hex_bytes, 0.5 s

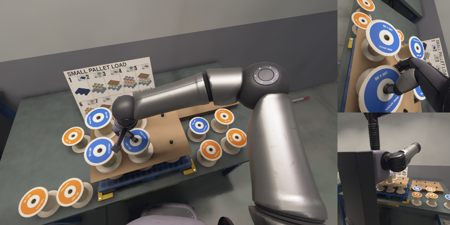R -139 504 234, 29 95 -12, -83 31 46, 33, tips 12 13 105, 18 60 105, 3 57 105, -11 54 103. Base. Camera 758, 0 82 57, 100 0 0

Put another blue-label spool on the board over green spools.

7F57BE72D8008008004F18047CD80080082F7F87FF82C7F97FF8657F7800800800
